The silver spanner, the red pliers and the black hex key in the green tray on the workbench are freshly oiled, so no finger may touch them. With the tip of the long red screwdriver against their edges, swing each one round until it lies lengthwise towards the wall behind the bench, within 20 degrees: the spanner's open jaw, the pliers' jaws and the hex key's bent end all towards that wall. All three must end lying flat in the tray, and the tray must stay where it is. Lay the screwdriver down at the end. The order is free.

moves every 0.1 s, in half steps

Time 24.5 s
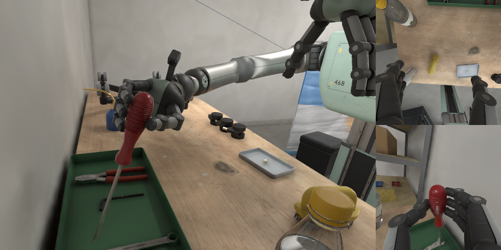C520 R483526330479502402407469520026t500477644i523519646m500521646r477516646e550518459 L556508344500600500465500594126t500576645i523426647m500426647r477426647e633434338

R515442525
R523454535
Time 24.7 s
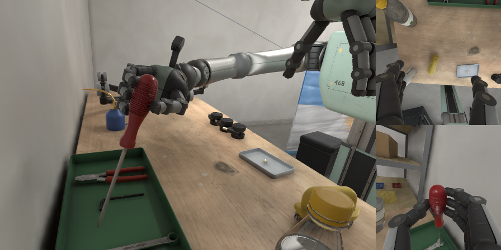C520 R484520333479502402407469520026t500477644i523519646m500521646r477516646e548515464 L557508344500600500465500594126t500576645i523426647m500426647r477426647e633434338

R524466533
R520478526
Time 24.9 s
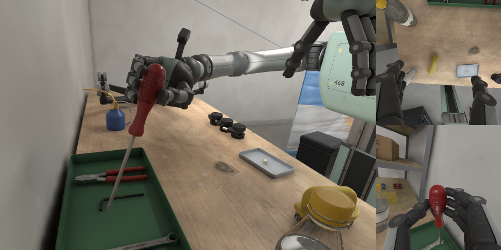C520 R487517336479502402407469520026t500477644i523519646m500521646r477516646e546514470 L557507344500600500465500594126t500576645i523426647m500426647r477426647e633435338

R513490513
hold
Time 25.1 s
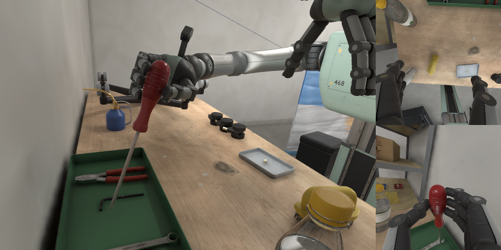C520 R488517337479502402407469520026t500477644i523519646m500521646r477516646e545514472 L556507344500600500465500594126t500576645i523426647m500426647r477426647e633435338

R502498501
hold
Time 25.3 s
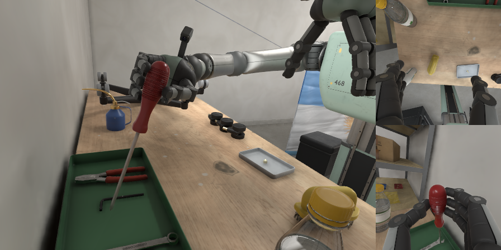C520 R487517337479502402407469520026t500477644i523519646m500521646r477516646e545514472 L556508344500600500465500594126t500576645i523426647m500426647r477426647e633435338

hold
hold
R505494508504500500500
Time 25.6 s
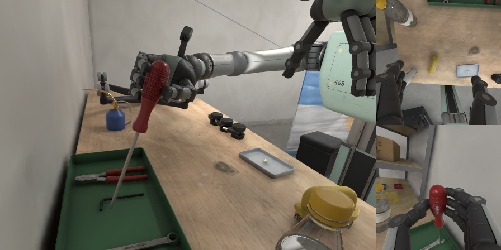C520 R487517337479502402407469520026t500477644i523519646m500521646r477516646e545514472 L556508344500600500465500594126t500576645i523426647m500426647r477426647e633435338

R509492512509498501500
R513486522514498499500
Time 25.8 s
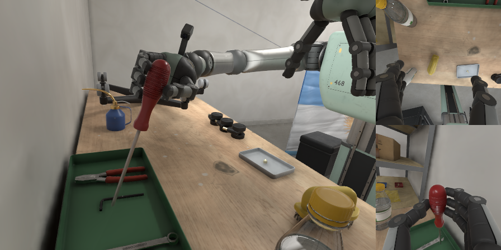C520 R488516338479505402407468518026t500477644i523519646m500521646r477516646e545512474 L556508344500600500465500594126t500576645i523426647m500426647r477426647e633435338

R519484530522498499500
R522482537528496500500
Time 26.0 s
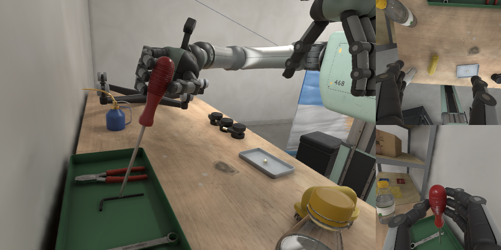C520 R489515341480512403407468515026t500477644i523519646m500521646r477516646e544508477 L556508344500600500465500594126t500576645i523426647m500426647r477426647e633435338

R527484541531496500500
R528488547529496499500e498440531
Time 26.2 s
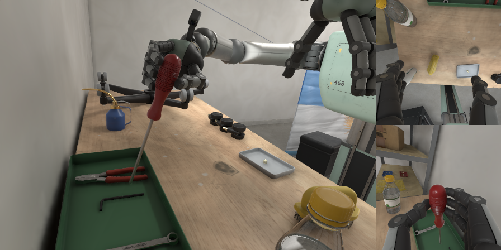C520 R492514345481523405406466510026t500477644i523519646m500521646r477516646e543502481 L557508344500600500465500594126t500576645i523426647m500426647r477426647e633435338

R527492549527496498500
R527498541531496500500
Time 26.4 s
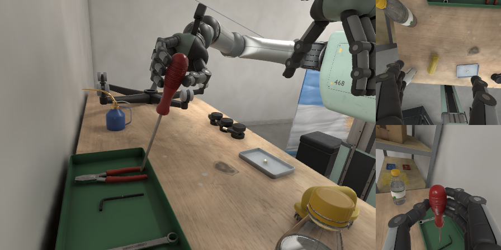C520 R495513351482533407406466506026t500477644i523519646m500521646r477516646e543496485 L557507344500600500465500594126t500576645i523426647m500426647r477426647e633434338

R525504531533496499500
R525510531536496498500
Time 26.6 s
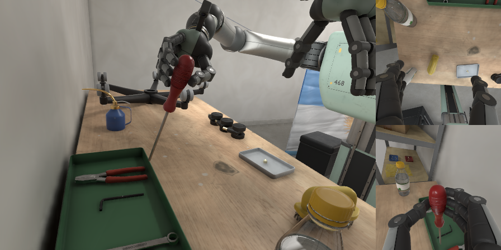C520 R497514354484544412406466500026t500477644i523519646m500521646r477516646e544490485 L556507345500600500465500594126t500576645i523426647m500426647r477426647e633434338

R527512537533496499500e506464490
R528514542533496499500e507470492
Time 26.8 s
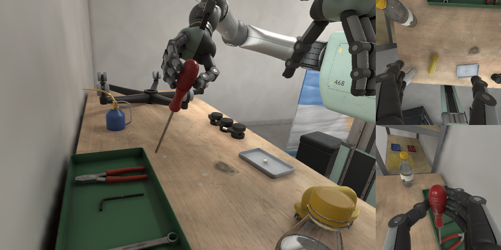C520 R500516358485555418406467495026t500477644i523519646m500521646r477516646e544486485 L556508344500600500465500594126t500576645i523426647m500426647r477426647e633434338

R530518548533496499500
R530522548533496499500
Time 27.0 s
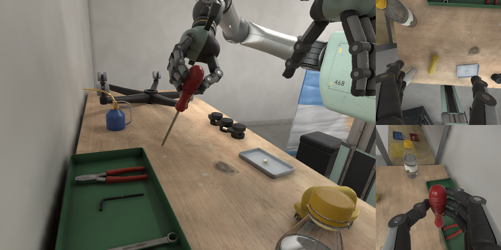C520 R503518363486565425406468490026t500477644i523519646m500521646r477516646e545482485 L556508344500600500465500594126t500576645i523426647m500426647r477426647e633435338

R531526549533496499500
R531528549533496499500
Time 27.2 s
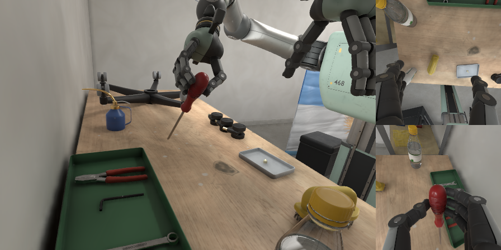C520 R506521369488573433406470485026t500477644i523519646m500521646r477516646e546479485 L556508344500600500465500594126t500576645i523426647m500426647r477426647e633434338

R532532552533496499500
R532536556533496499500
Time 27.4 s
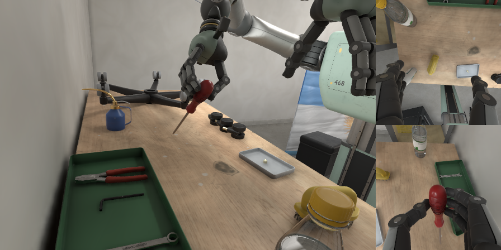C520 R509525375489581442406473480026t500477644i523519646m500521646r477516646e547476484 L557508344500600500465500594126t500576645i523426647m500426647r477426647e633434338

R531538558533496499500
R531540561533496499500e509474485
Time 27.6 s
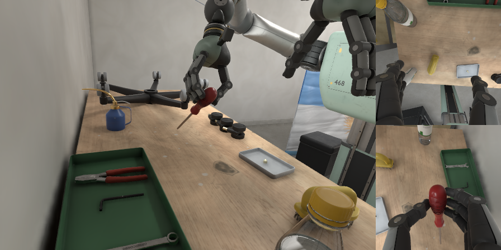C520 R512530381490587453406476476026t500477644i523519646m500521646r477516646e548474484 L557508344500600500465500594126t500576645i523426647m500426647r477426647e633435338

R531542561533496499500e511470486
R531548558533496499500e509480477
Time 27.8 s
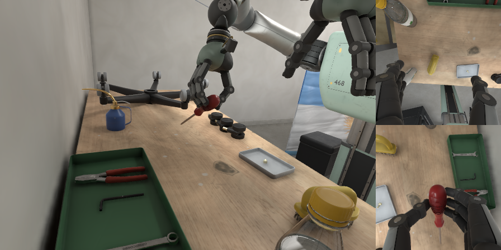C520 R514533386491591461406479473026t500477644i523519646m500521646r477516646e549471483 L556508344500600500465500594126t500576645i523426647m500426647r477426647e633434338

R532556556536496498500e507488472
R530562560531496500500e507484484
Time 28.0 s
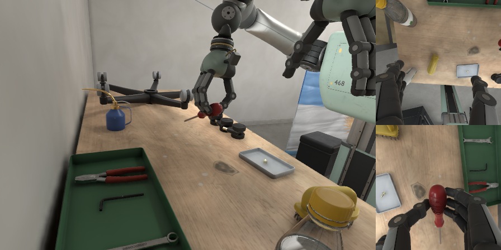C520 R518541394492597476407484468026t500477644i523519646m500521646r477516646e550469481 L557508344500600500465500594126t500576645i523426647m500426647r477426647e633435338

R530570567529498499500e506486494
R527576567526498499500e500504493
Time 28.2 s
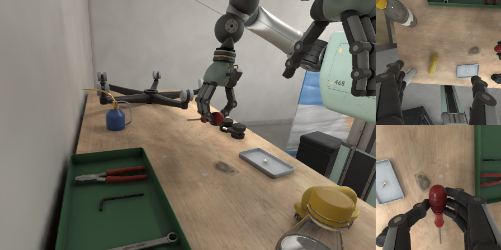C520 R521548402493599486407488466026t500477644i523519646m500521646r477516646e550467481 L556508344500600500465500594126t500576645i523426647m500426647r477426647e633434338

R526580562528496500500e500506481
R527584560529496499500e500506472
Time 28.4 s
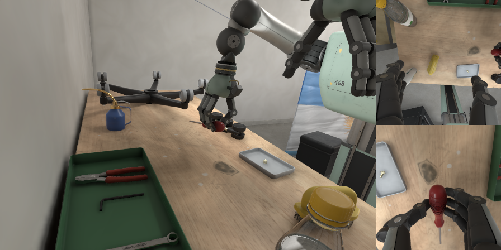C520 R523555407493600493407491464026t500477644i523519646m500521646r477516646e550468480 L557508344500600500465500594126t500576645i523426647m500426647r477426647e633435338

R525578559526498499500e496514475
R522568548522498499500e493524477
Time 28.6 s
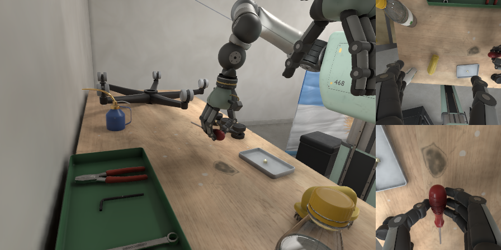C520 R526566415493600506408496462026t500477644i523519646m500521646r477516646e550469478 L556508344500600500465500594126t500576645i523426647m500426647r477426647e633434338

R517556538519498500500e494526475
R511544528512498500500t500528488i500481492m500483493e494524483
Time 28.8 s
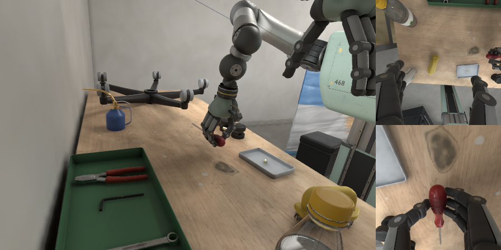C520 R528572419494599513408499461026t500477644i523519646m500521646r477516646e549472476 L556508344500600500465500594126t500576645i523426647m500426647r477426647e633434338

R508536518e494522494
R505526508
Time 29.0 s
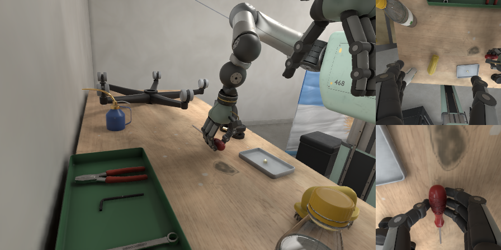C520 R529577421494599515408500460026t500477644i523519646m500521646r477516646e549474476 L556508344500600500465500594126t500576645i523426647m500426647r477426647e633435338

R502520504
R502510501
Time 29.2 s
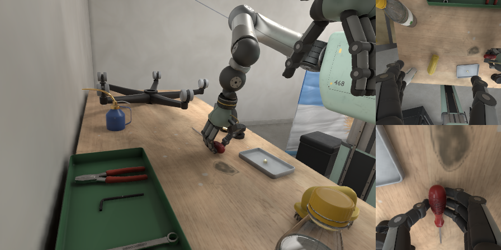C520 R529579422494599515408500460026t500477645i523519646m500520645r477516646e548475476 L556508344500600500465500594126t500576645i523426647m500426647r477426647e633435338

hold
hold
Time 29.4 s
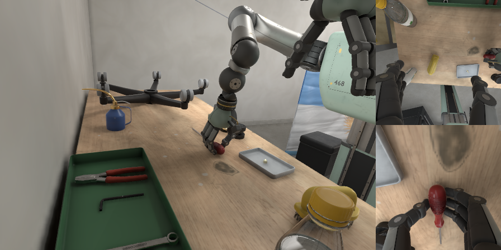C520 R529580422494599515408500460026t500477645i523518646m500520645r477516646e548476475 L556508344500600500465500594126t500576645i523426647m500426647r477426647e633435338

Ri500483493m500484494
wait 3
R500500500
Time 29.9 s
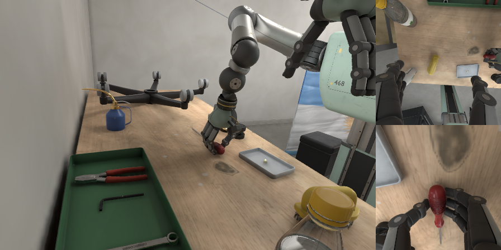C520 R529580422494599515408500460026t500477645i523519646m500520645r477516646e548476475 L556508344500600500465500594126t500576645i523426647m500426647r477426647e633435338

hold
R502498501
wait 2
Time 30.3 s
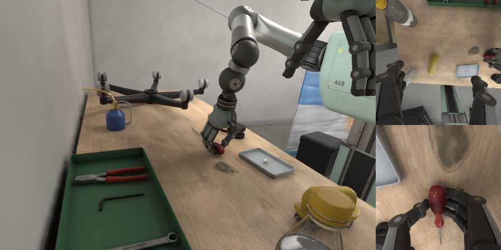C520 R529580421494599515408500460026t500477645i523519646m500520645r477516646e548476475 L556508344500600500465500594126t500576645i523426647m500426647r477426647e633435338

Rt500515495i500491497m500492497r500492497
Rt500499500i500499500m500499500r500499500
Ri500501500m500501500r500501500
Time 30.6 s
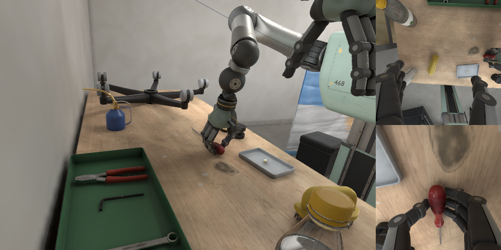C520 R529580421494599515408500460027t500476645i523519646m500521645r477516646e548476475 L557508344500600500465500594126t500576645i523426647m500426647r477426647e633435338

hold
Rt500501500i500501500m500501500r500501500
